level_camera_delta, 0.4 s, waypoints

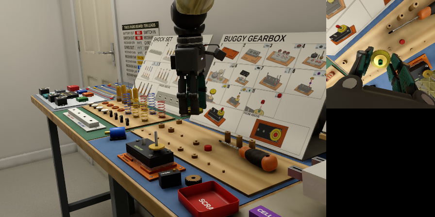R 64 196 824, 0 100 1, -40 1 -92, 48. Camera 291, -1 24 97, 100 6 0

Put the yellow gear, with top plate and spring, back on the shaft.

R447486410499552501496
